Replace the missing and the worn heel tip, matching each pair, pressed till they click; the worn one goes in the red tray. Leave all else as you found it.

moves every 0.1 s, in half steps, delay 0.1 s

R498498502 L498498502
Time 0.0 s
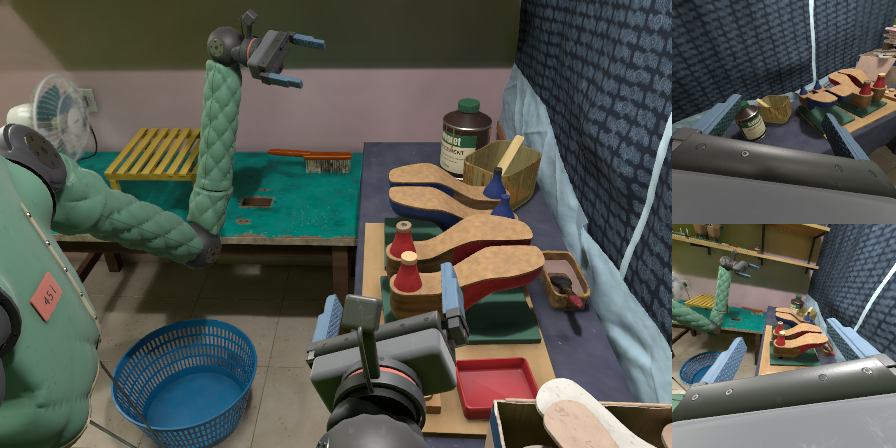C534 R510592359513507599592461491110e441678243 L484600552591507459460541418110e403713545

B496502500
B486507500
B473513500
R488490502 B461519500
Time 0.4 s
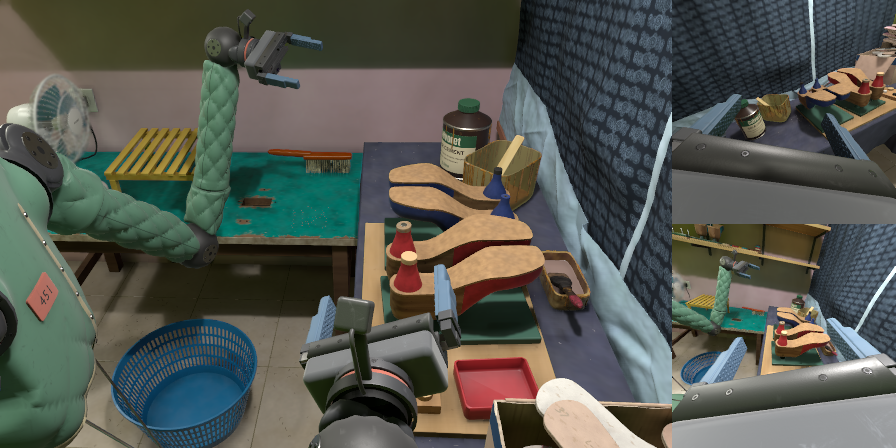C534 R507593360513507599592461491110e439678244 L480600553591508459460541418110e400713546

B452524500
B447526500
B448526500
B451524501
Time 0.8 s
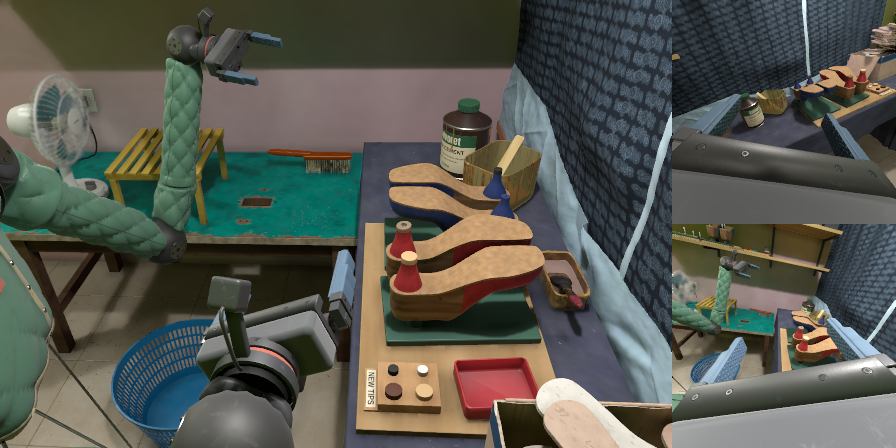C534 R483592365513507599591461491110e418678248 L456599558591507459460541418110e379713550

B460519501
B470514500
B484508500
hold
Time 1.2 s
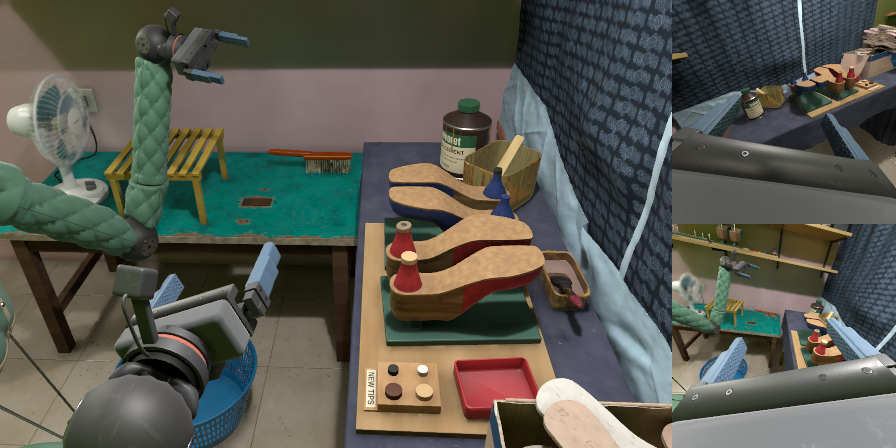C534 R466592369513507599591461491110e399678252 L439599562591507459460541418110e360713554

hold
hold
hold
hold
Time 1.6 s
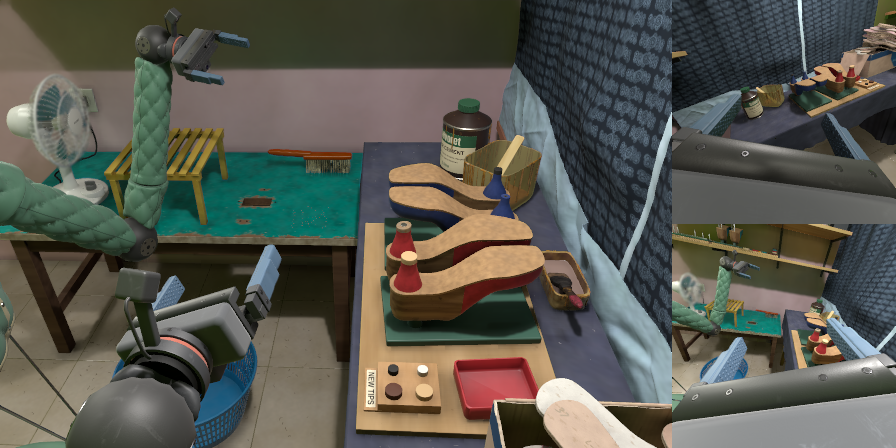C534 R467593369513507599592461491110e398678252 L440600562591508459460541418110e358713554

hold
hold
hold
hold
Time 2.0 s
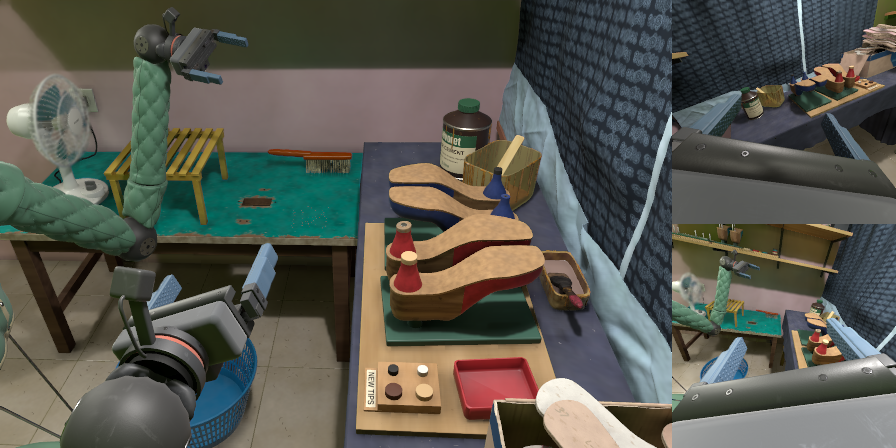C534 R466592369513507599592461491110e398678252 L439600562591507459460541418110e358713555

R500500502498498498500
R510514512492494489500
R523528522485488477495
R528534527484484473500
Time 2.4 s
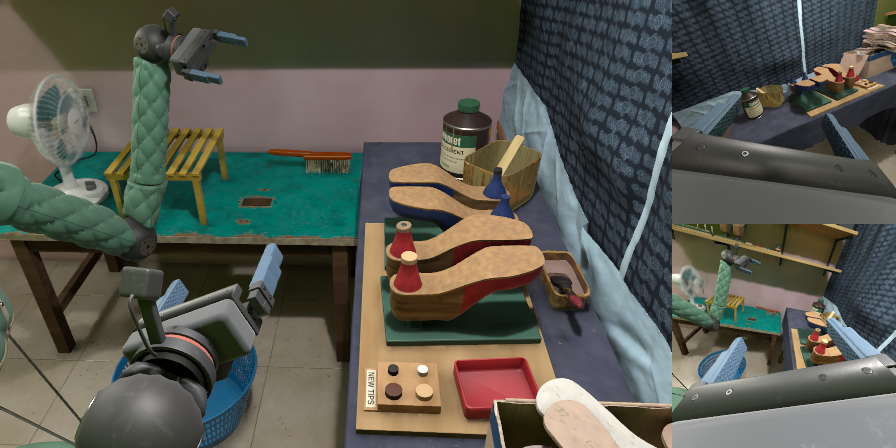C534 R468595370510510599589455496110e399678253 L439599561591507459460541418110e358713555

R526534524482482471489
R523532522480482471500
R521528520480484471493
R521526518482484471500
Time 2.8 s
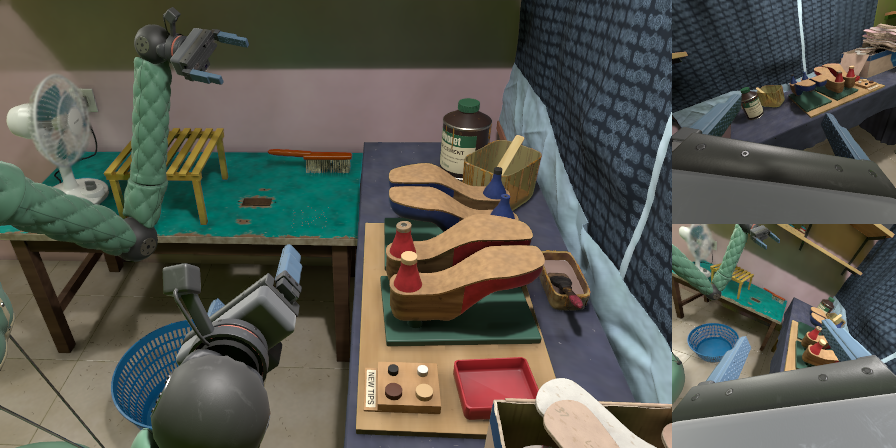C534 R474602375500522597577438514091e408677257 L440600562591507459460541418110e358713555

R521528518482484471493
R521526518482484473500
R520524515482484473494
R518524515482484471500
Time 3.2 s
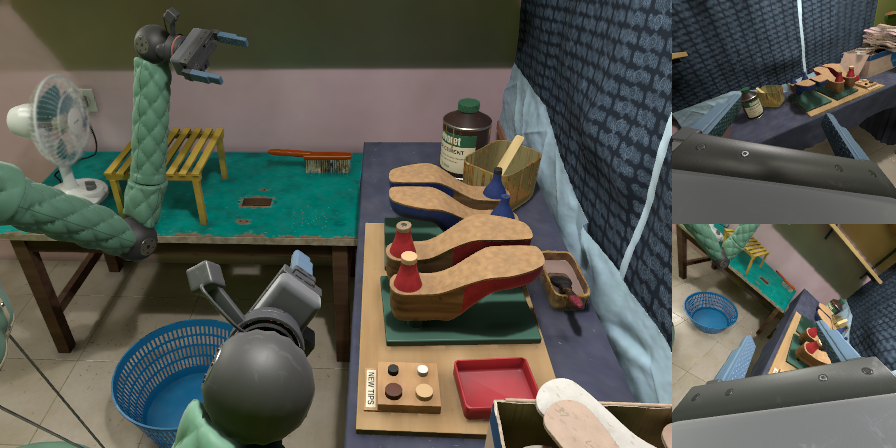C534 R480609379495535593560427531078e416675262 L439600562591507459460541418110e358713555

R518524515482484471494
R520524513480484471500
R520524513480484471494
R518524513482484471500
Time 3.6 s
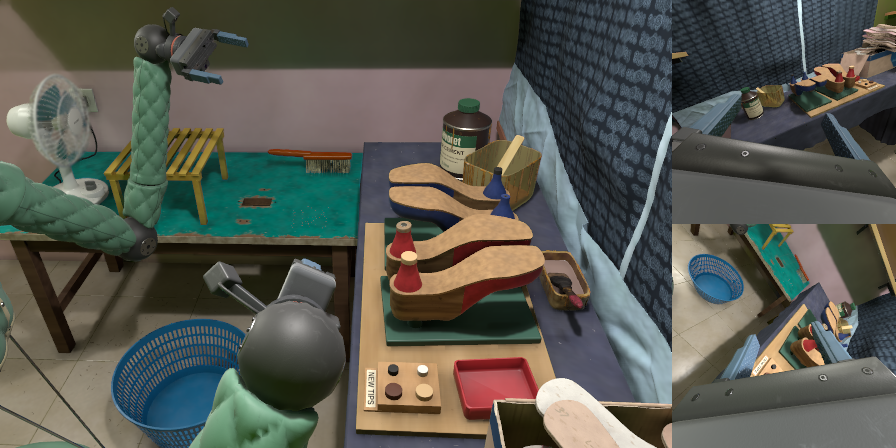C534 R484615382493549587539421548066e423672266 L439600562591507459460541418110e358713555

R520524513482484471494
R520522513482484473500
R520522513482484471494
R520524513482484471500
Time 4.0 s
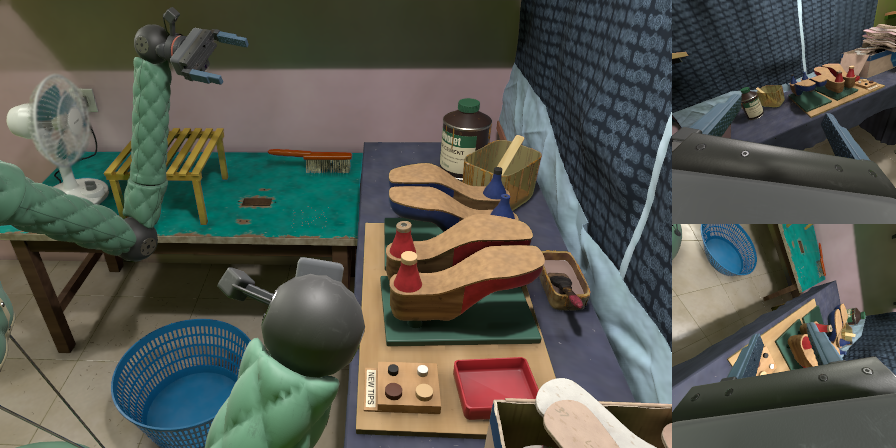C534 R489620384494562578516423562054e429669270 L439600562591507459460541418110e358713555

R520524511480484471494
R520522511480484471500
R520522511482484471494
R522524512482484471500
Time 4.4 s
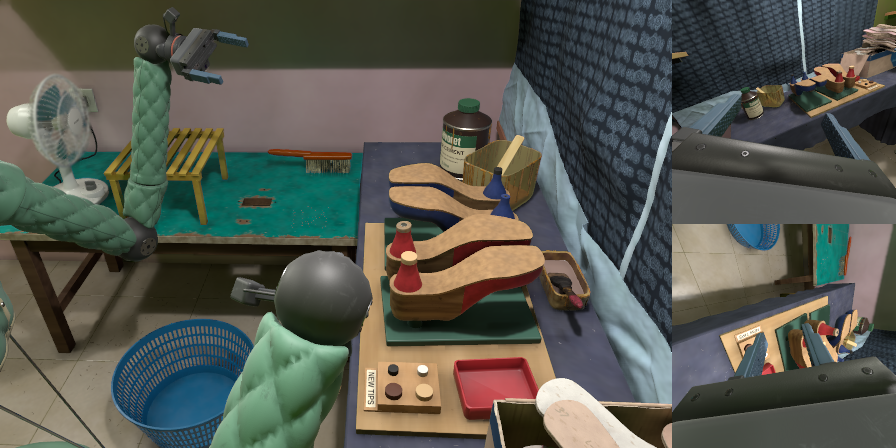C534 R493625387498571570494430571048e434667273 L439600562591507459460541418110e358713555

R522524512482484471493
R522524512482484471500
R522524512482484471494
R522524512482484471500
